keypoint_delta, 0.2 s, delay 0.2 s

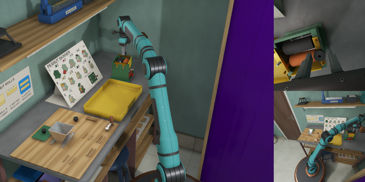R -66 976 2046, 0 100 0, 26 0 97, 36. Base. Camera 1146, 1 54 84, 100 -2 0

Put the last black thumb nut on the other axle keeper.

R490467477504500499494500501 B500500500
